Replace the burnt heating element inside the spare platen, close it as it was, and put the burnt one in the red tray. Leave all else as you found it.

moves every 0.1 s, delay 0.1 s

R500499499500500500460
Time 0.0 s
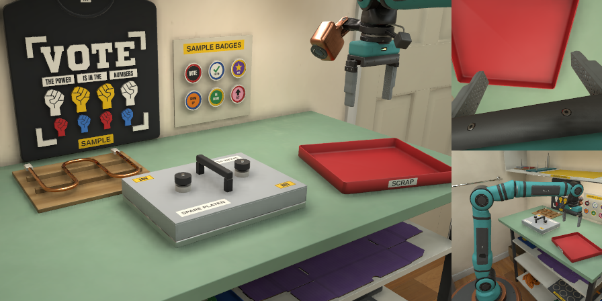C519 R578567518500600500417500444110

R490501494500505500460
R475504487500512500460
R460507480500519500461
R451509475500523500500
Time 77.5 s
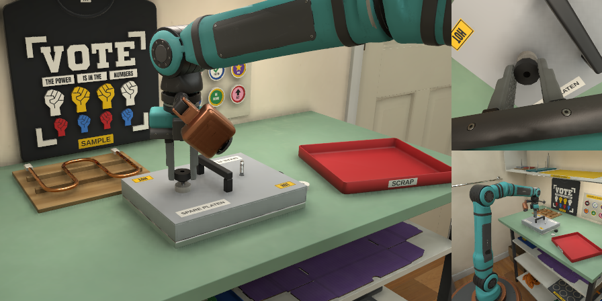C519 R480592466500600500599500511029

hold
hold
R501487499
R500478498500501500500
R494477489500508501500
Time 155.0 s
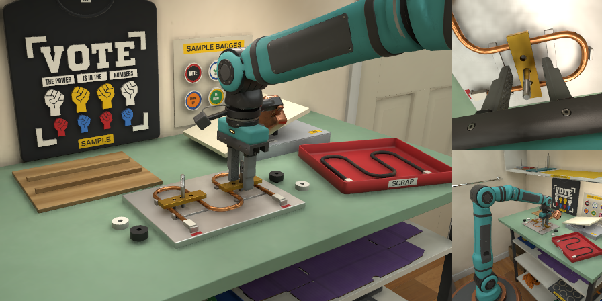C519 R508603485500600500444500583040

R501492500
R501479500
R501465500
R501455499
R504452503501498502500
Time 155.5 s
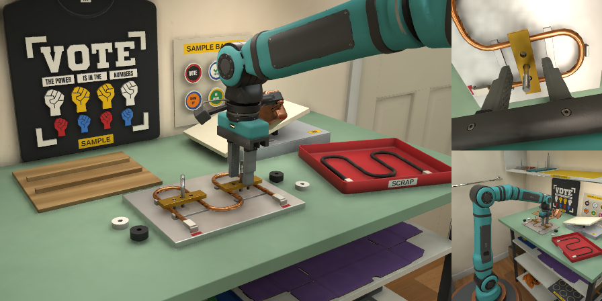C519 R508597485500600500444500583040

R510452512501493507500
R521457524500488511500
R532464537500484515500
R541472546500483518492
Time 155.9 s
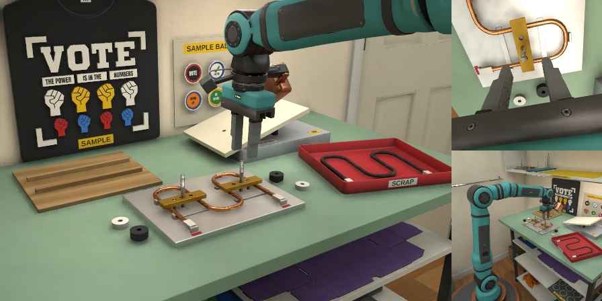C519 R511583489493600500438496578040

R545478551501482520500
R546482553502482521500
R544485553504483521500
R542489552505484521500
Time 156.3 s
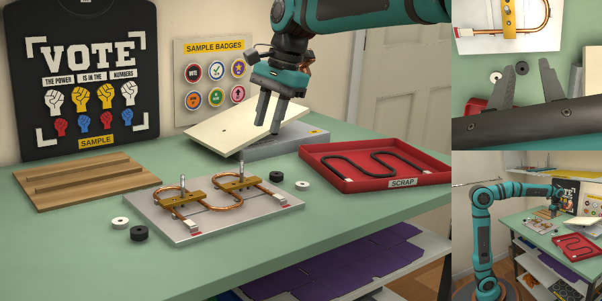C519 R524576504473596497427482565032

R540490550507485522500
R538493548509486522500
R535494547511487522500
R533495545512488522500
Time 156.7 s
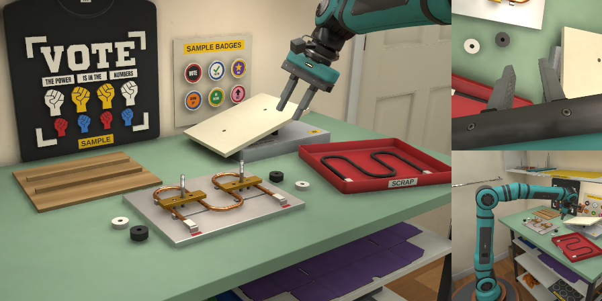C519 R536574520452588497424461551032

R531497544513489521500
R529498543514490521500
R527499542515491521500
R525500541516493521500
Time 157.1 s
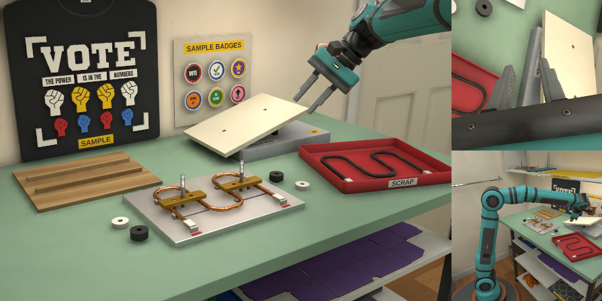C519 R546573534434575501430438536032

R524501540517494521500
R522502539518495521500
R521503538519496520500
R519504538519498520500
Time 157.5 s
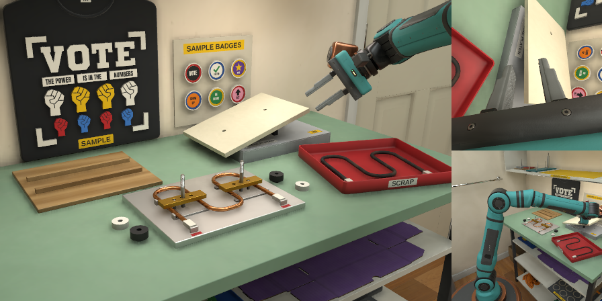C519 R553574546419558507444419518032

R517506538519499519500
R513508538520501519500
R509511538520502519500
R500515535518502518500
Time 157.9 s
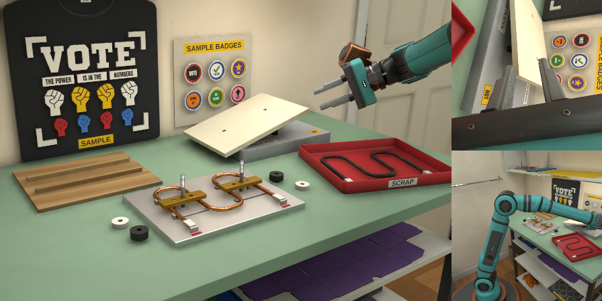C519 R558576558409538516461408500032

R489519530515501515500
R485517522510500510500
R487511513506500506500
hold
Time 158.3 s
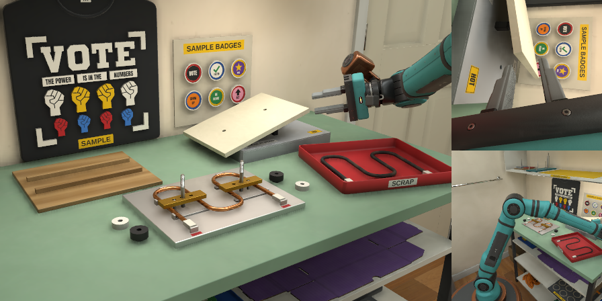C519 R555582568405521521475404486032

R497500501
hold
hold
hold
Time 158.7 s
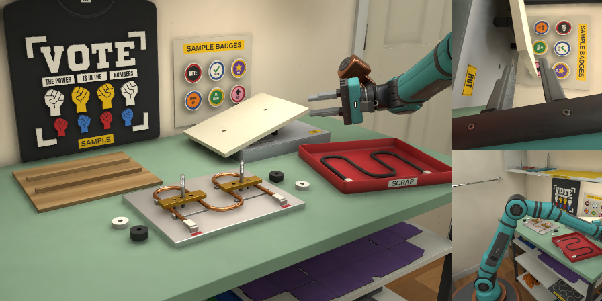C519 R554583569404519522477404485032

hold
R499498498
R498498498
hold
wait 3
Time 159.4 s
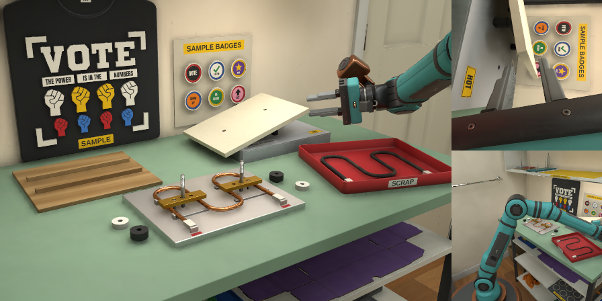C519 R554583569404519522477404485032

R491500500
R482502502
R476503504
R477503504
R481502503
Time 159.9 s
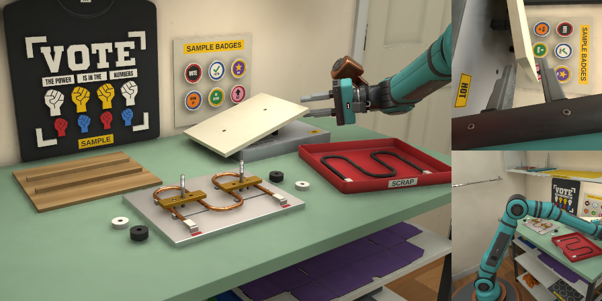C519 R548584570404519522477404485032

R486502502
R491501501
R495500500
hold
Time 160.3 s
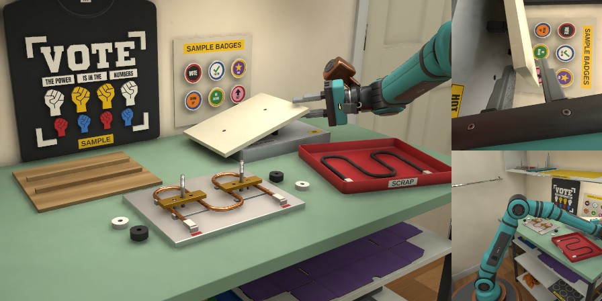C519 R545585571404519522477404485032

hold
R500498499500500500468
R500498499
hold
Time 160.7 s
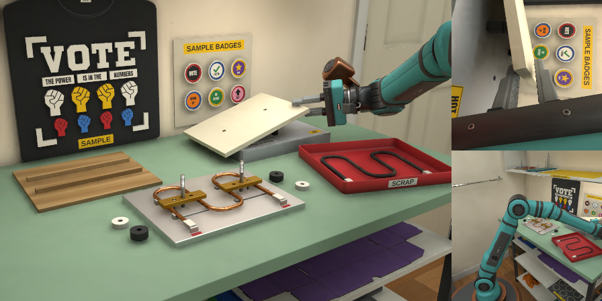C519 R544585571404519522477404485011

hold
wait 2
R496493483499500501500
R493488467499499502500
R489487448498499504500
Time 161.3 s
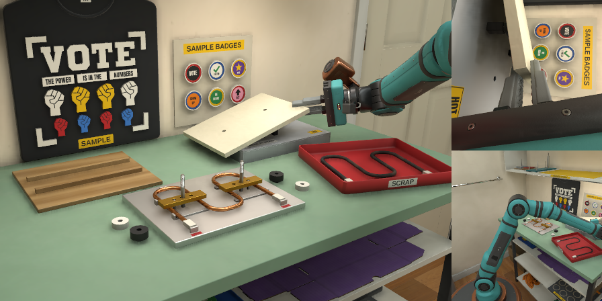C519 R544584568404519521477404485012

R487489437497499505500
R485494431496500506500
R485497428496500506500
R485497427496500506500
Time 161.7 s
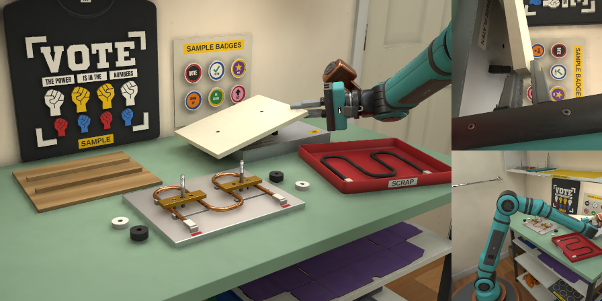C519 R540582549403515521482402488012

R485498427497499506500
R485498427496499506500
R484499427496499506500
R485499427496499506500
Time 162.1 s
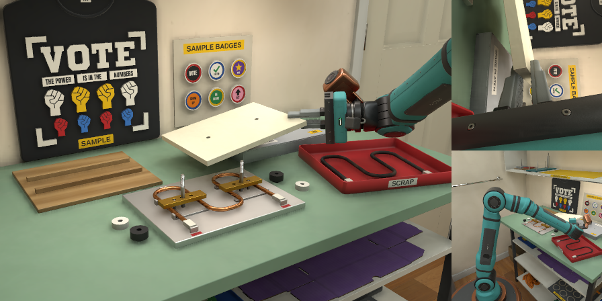C519 R535582527403511520488401492012

R485498427496499506500
R485498427497499506500
R485498427497499506500
R485500427497500506500
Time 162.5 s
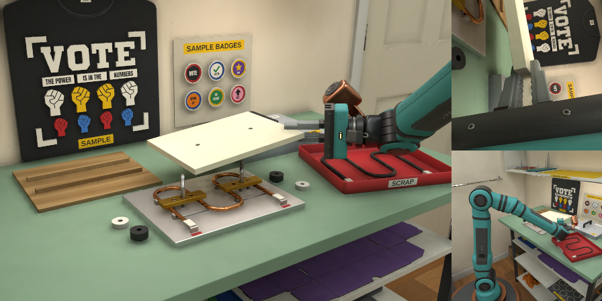C519 R531581505402506519493400496012

R486502429496500506500
R488508439497500505500
R491514453497499504500
R494513471
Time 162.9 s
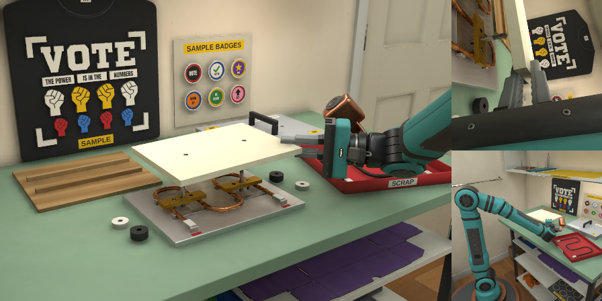C519 R527584485402502520498400499012

hold
R499502494
hold
hold
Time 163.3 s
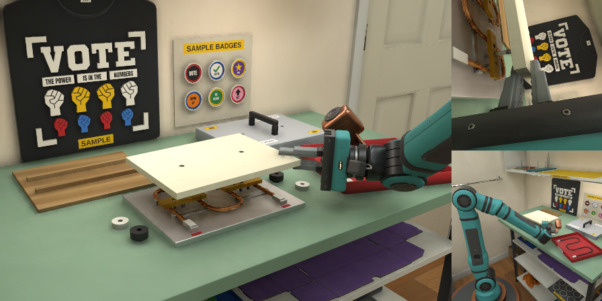C519 R526586482402501519499400500012

R500498499500500502500
hold
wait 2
R500501499500500502500
R500504499500501502500
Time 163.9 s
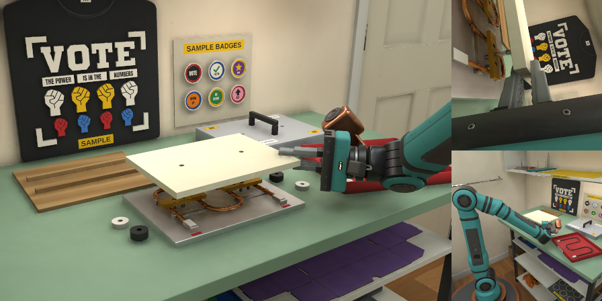C519 R526586482402500519500400500012

R500506499
R500507499
R500507499
R500507499
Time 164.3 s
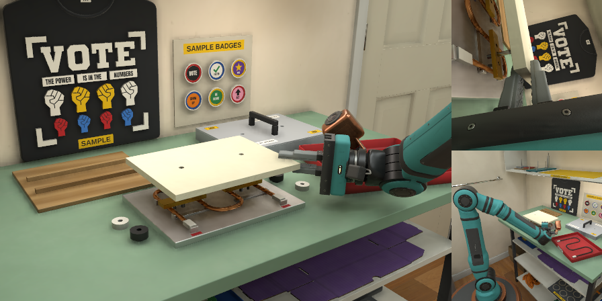C519 R526588482402500520500400500012

hold
R500503499
hold
hold
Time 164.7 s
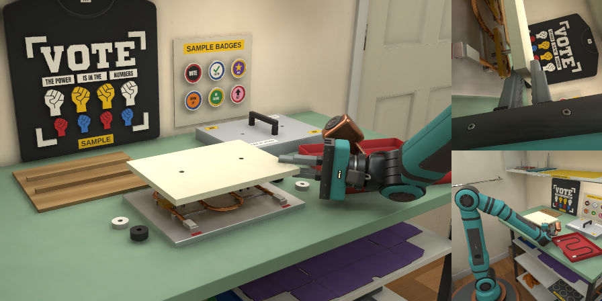C519 R526590482402500520501400500012

hold
hold
R500499499
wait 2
R500501499
R500503499
R501507499500500500500
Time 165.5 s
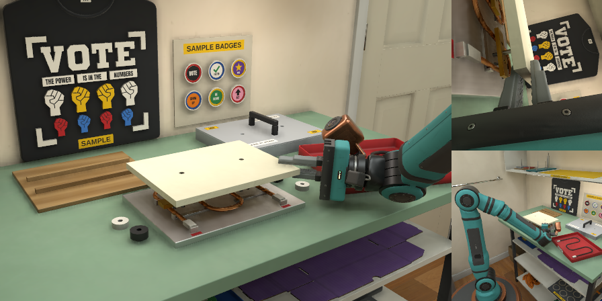C519 R526591482402500520500400500012

R501509499500500498500
R501509499499500495500
R500507499499500493500
R500505499
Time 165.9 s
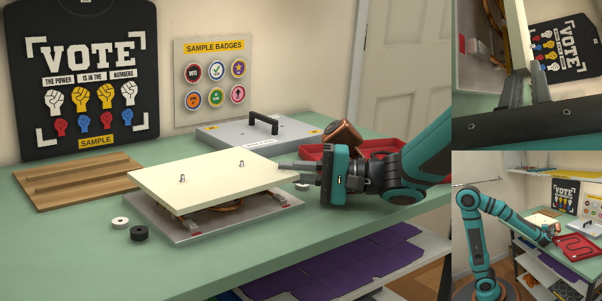C519 R526594482402504520496400501012

R500504499499500497500
hold
hold
hold
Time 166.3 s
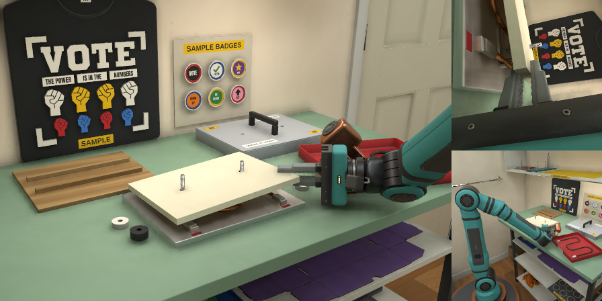C519 R526595482402508520492400502012

hold
R500499499500500500540
R500499499500500500540
R500499499500500500538
hold
